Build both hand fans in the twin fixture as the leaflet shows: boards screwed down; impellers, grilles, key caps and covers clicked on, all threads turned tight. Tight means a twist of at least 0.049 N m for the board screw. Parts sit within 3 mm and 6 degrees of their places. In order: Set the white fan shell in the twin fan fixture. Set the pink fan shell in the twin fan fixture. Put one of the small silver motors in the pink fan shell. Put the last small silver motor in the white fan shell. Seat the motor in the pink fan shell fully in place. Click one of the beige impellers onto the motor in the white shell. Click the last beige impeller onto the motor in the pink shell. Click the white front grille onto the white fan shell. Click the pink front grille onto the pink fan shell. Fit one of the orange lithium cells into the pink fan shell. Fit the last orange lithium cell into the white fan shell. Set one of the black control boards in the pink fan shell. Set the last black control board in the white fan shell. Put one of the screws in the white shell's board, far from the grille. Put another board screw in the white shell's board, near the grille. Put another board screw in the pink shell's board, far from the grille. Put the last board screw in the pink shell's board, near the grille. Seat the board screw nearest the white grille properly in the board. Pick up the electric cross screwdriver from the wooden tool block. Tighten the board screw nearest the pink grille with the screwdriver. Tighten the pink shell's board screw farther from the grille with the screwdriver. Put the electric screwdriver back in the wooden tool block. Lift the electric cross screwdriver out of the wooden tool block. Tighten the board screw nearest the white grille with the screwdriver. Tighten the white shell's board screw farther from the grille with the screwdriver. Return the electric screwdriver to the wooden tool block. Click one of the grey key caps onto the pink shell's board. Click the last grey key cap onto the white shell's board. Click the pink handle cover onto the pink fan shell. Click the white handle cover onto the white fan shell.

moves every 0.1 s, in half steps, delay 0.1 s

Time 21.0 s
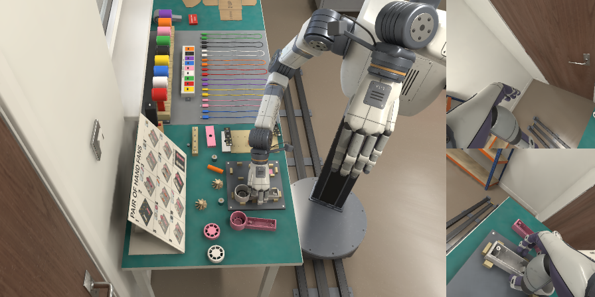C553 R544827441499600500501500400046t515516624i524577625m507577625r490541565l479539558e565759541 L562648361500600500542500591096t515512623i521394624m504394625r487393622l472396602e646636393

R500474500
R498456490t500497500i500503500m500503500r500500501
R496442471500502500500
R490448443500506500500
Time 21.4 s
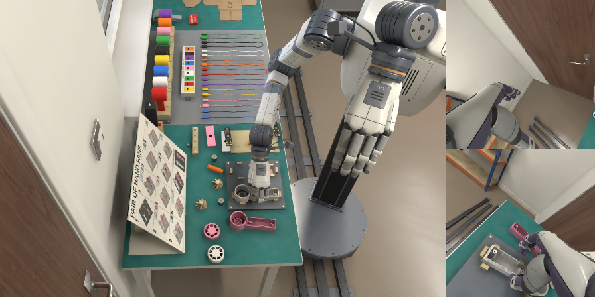C553 R544821439499600500501500400049t515515624i524579625m507579625r490540566l479539559e564758541 L562648362500600500542500591096t515512623i521394624m504394625r487393622l472396602e646636393

R486468416500510500500
R483490404500510500500
R486498401500510500500
R486498416500508500500
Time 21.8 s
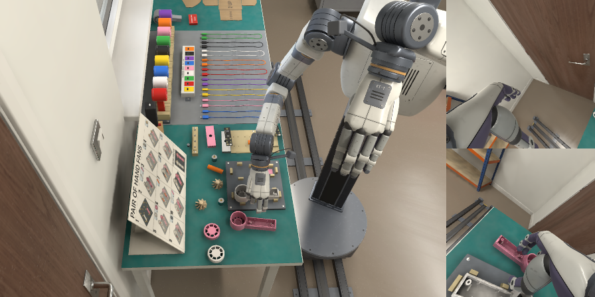C553 R541815423499600500495500400052t515513624i524580625m507580625r490540566l479539559e563764528 L562648361500600500542500591096t515512623i521394624m504394625r487393622l472396602e646636393

R491498438500506500500e503518436
R494498467e505510463
R499500486
hold
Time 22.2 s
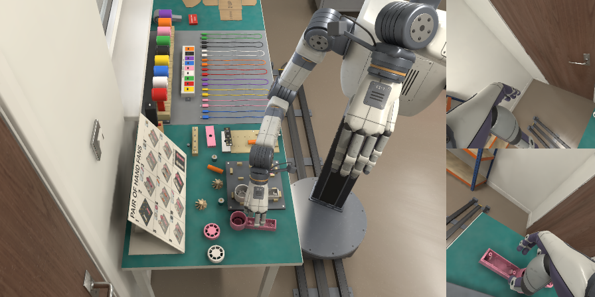C553 R540815412499600501491500400052t515513624i524580625m507580625r490540566l479539559e563768515 L562648361500600500542500591096t515512623i521394624m504394625r487393622l472396602e646636393

hold
hold
R502520501498502499500
R502542501
R502560501
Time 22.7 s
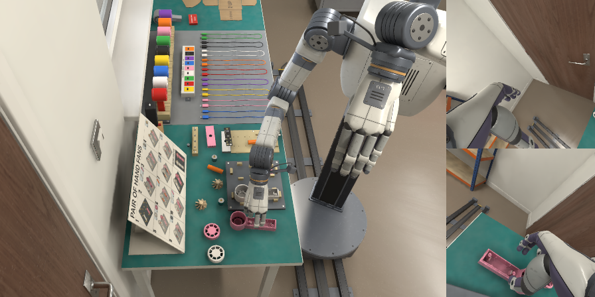C553 R540816412499600500491500400052t515513624i524580625m507580625r490540566l479539559e564769514 L562648361500600500542500591096t515512623i521394624m504394625r487393622l472396602e646636393

R500562500
R500554500
R500538500
R500518500
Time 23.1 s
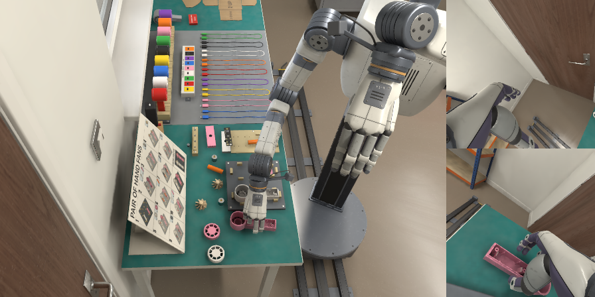C553 R540828412500600500490500400052t515513624i524580625m507580625r490540566l479539559e565769514 L562648361500600500542500591096t515512623i521394624m504394625r487393622l472396602e646636393

hold
hold
Rt500506500i500495500m500496500
hold
Ri500495500m500496500
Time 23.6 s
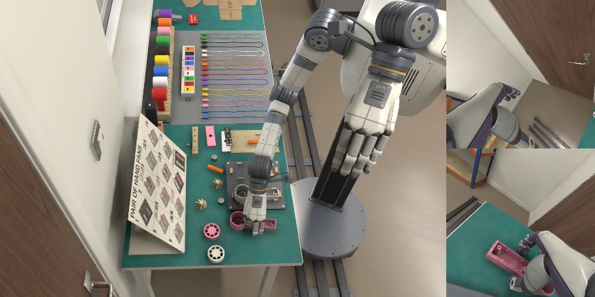C553 R540830412500600500490500400051t515514624i524580625m507580625r490540566l479539559e565769513 L562648361500600500542500591096t515512623i521394624m504394625r487393622l472396602e646636393

Rt500504500i500495500m500496500
Rt500503500i500495500m500496500
Rt500503500i500495500m500496500
Rt500503500i500496500m500496500
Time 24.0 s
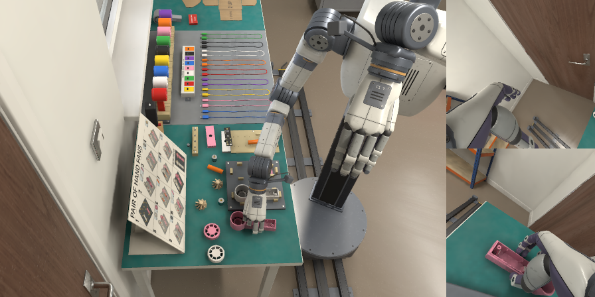C553 R540830412500600500490500400038t515520624i524573625m507574625r490540566l479539559e565769513 L562648361500600500542500591096t515512623i521394624m504394625r487393622l472396602e646636393

Rt500503500i500496500m500496500
Rt499500500i500498500m500496500
Rt500499500i500501500m500496500
Rt500501500i500499500m500501500
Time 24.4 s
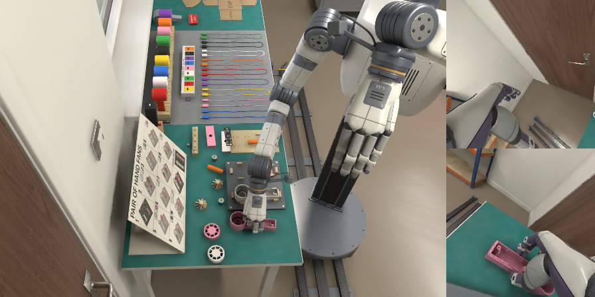C553 R540830412500600500490500400033t515521624i524569625m507569625r490540566l479539559e565769513 L562648361500600500542500591096t515512623i521394624m504394625r487393622l472396602e646636393

Rt501511498i499495499m499498499r500500499l500500499
Rt502519496i499491498m499495498r500500497l501500497
Rt502522494i499489497m499491497
Rr500500497
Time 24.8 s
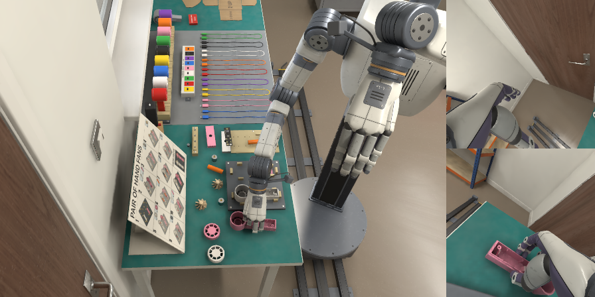C553 R540830412500600500490500400031t515524624i524569625m506569625r490540564l479539558e565769513 L562648361500600500542500591096t515512623i521394624m504394625r487393622l472396602e646636393

Ri499488497m500490497r500500497l501500497
Ri498488497
Rr500500497
Rr500500497l500500498
hold
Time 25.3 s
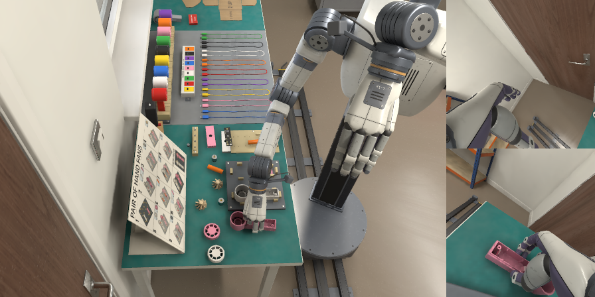C553 R540830412500600500490500400030t515524624i523568625m506569625r490540560l480539554e565769513 L562648361500600500542500591096t515512623i521394624m504394625r487393622l472396602e646636393

R500492500t501521495r500501497l500501498
R499476502
R499454507500498500500
R500436516
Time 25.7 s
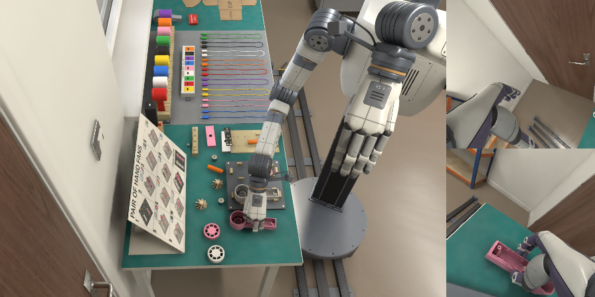C553 R540827412500600500490500400030t515524624i523568625m506569625r490541557l479540552e565769514 L562648361500600500542500591096t515512623i521394624m504394625r487393622l472396602e646636393

R502426535500496500500r499501499l500501499
R504426558500494500500e492480561
R505446582501492498500e495472581
R507472599501492498500
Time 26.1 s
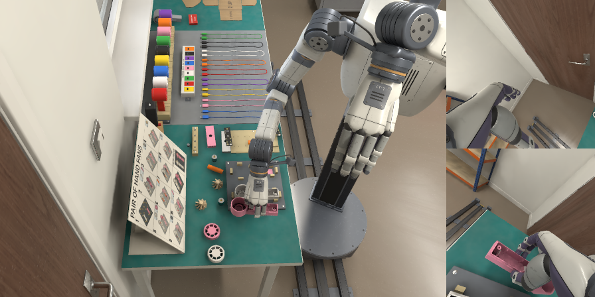C553 R540813421500600499493499400030t515524624i523568625m506569625r490542557l479541551e563766522 L562648361500600500542500591096t515512623i521394624m504394625r487393622l472396602e646636393

R506492610500494500500r500502499l500501500
R506500610500494500500
R506506610500494500500
R507516609500494500500
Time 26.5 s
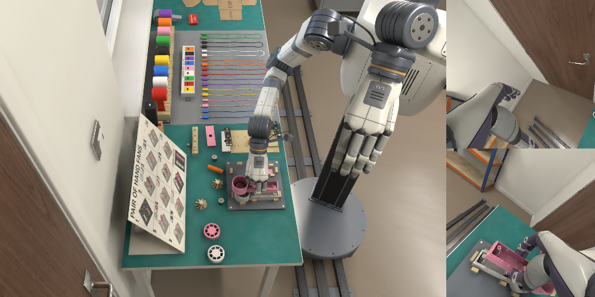C553 R541811442500600499498499400030t515524624i523568625m506569625r490543556l478542551e563757542 L562648362500600500542500591096t515512623i521394624m504394625r487393622l472396602e646636393

R505526608502494501500e507428583
R506534600502494501500e504432568
R503538582500494500500e498446550
R503538554e493468528
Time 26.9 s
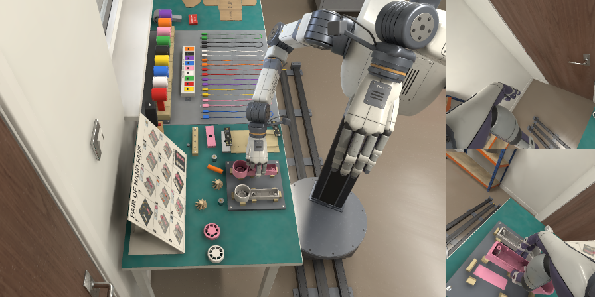C553 R543816463499600500502500400030t515524624i523568625m506569625r490543556l478542551e564743559 L562648362500600500542500591096t515512623i521394624m504394625r487393622l472396602e646636393

R501528527
R500514510
hold
hold
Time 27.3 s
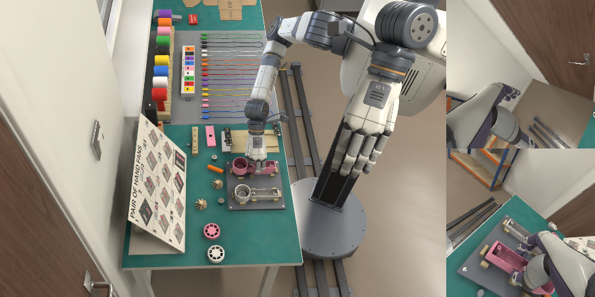C553 R543821468500600499503499400030t515524624i523568625m506569625r490543556l478542551e563738563 L561648361500600500542500591096t515512623i521394624m504394625r487393622l472396602e646636393

hold
R504510501502502501500
R507520501502502504500
R506526499500502503500
R503522500
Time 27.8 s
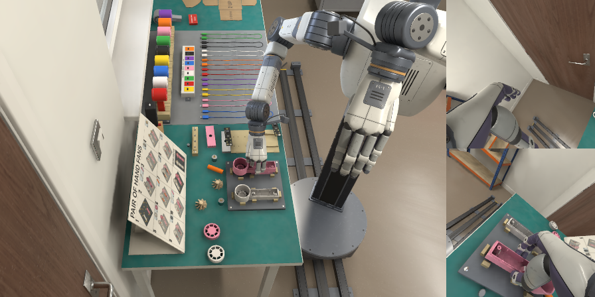C553 R543823469499600500503500400030t515524624i523568625m506569625r490543556l478542551e564740563 L561648362500600500542500591096t515512623i521394624m504394625r487393622l472396602e646636394

R500520500
R500518500
R500512500
hold
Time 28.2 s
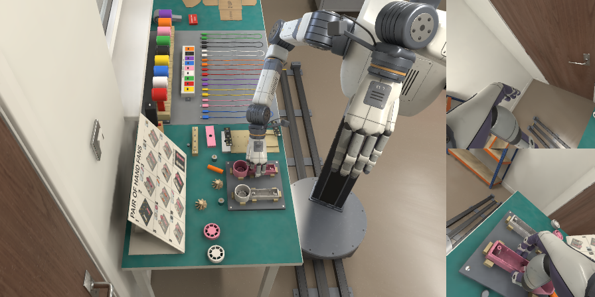C553 R543827468498600500502500400030t514524624i523568625m506569625r490543556l478542551e565741561 L561648361500600500542500591096t515512623i521394624m504394625r487393622l472396602e646636394

hold
R500504500
hold
R500502500
R500500500
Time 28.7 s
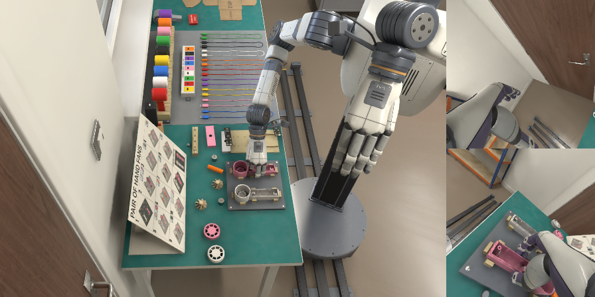C553 R543827468498600500502500400030t514524624i523568625m506569625r490543556l478542551e565741561 L562648362500600500542500591096t515512623i521394624m504394625r487393622l472396602e646636393

Rt501511498i500494499m500495499
R500500500t500499500i500499500m500499500
Rt500498500i500502500m500502500
Rt500496500i500504500m500504500
Rt500494500i500509500m500508500r500499502l500499501
Rr500498505l501497503
